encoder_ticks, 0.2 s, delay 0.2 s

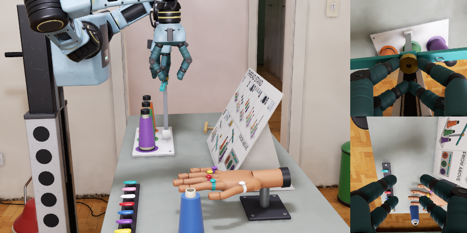R joints 29 114 -13 116 117 -96 20, 338 -419 309, 0 0 -100, 100 -2 0, 32, tips 18 -24 131, 19 24 131, -19 24 131, -19 -24 131. L joints 117 5 -98 102 -58 80 -10, 309 -67 241, -10 2 -99, -21 -98 0, 19, tips 19 17 130, 19 -18 131, -19 -5 126, -19 5 126. Torso joints 674. Base. Camera 307 -1563 510, 3 96 -27, 100 -4 -3
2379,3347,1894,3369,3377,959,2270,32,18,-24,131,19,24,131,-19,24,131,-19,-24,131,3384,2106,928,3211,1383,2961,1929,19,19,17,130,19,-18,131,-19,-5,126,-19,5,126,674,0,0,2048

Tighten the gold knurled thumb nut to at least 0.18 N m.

2378,3347,1895,3369,3377,959,2270,32,19,-24,130,19,25,131,-19,25,131,-19,-24,131,3380,2106,932,3209,1378,2969,1894,4,19,-5,119,20,19,109,-19,17,112,-19,-17,113,674,0,0,2048
